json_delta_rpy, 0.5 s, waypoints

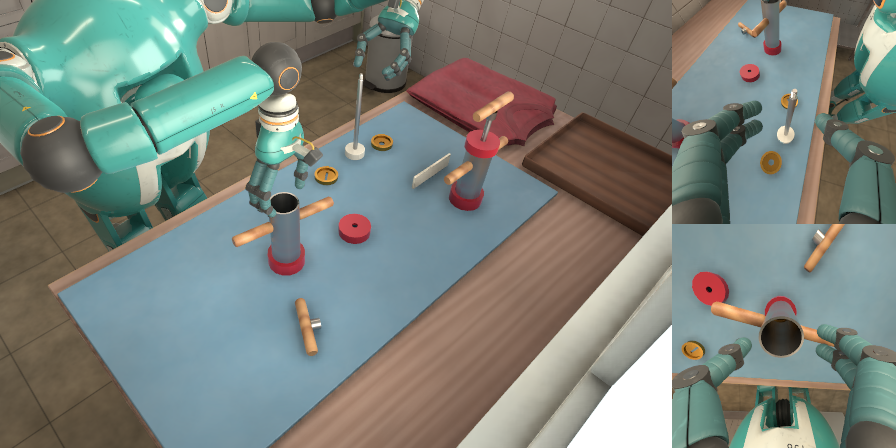R 472 -46 1061, 3 -4 -100, -5 -100 3, 69, tips 0 -44 146, 12 42 146, -12 43 146. L 406 360 1096, 2 -77 -63, -100 -3 0, 57, tips 0 43 146, 12 -31 147, -12 -31 147. Base. Camera 893 -536 1683, -36 57 -73, 82 57 4

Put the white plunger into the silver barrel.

{"right": {"position": {"x": 34.8, "y": -83.4, "z": 17.4}, "rotation": {"roll": 2.5, "pitch": -18.4, "yaw": 8.8}, "thumb": {"thumb_x": 0.0, "thumb_y": 0.3, "thumb_z": -0.5}, "index": {"index_x": 0.0, "index_y": 0.3, "index_z": -0.1}, "middle": {"middle_x": 0.0, "middle_y": 0.5, "middle_z": -0.1}}, "left": {"position": {"x": -1.3, "y": 10.5, "z": -24.8}, "rotation": {"roll": 1.0, "pitch": -0.2, "yaw": -9.9}, "grip": 0.22, "thumb": {"thumb_x": 0.0, "thumb_y": -18.1, "thumb_z": 0.0}, "index": {"index_x": 0.0, "index_y": 11.8, "index_z": -0.5}, "middle": {"middle_x": 0.0, "middle_y": 11.8, "middle_z": -0.5}}, "base": {"forward": -0.2, "left": 0.0, "turn_left": 0.0}}
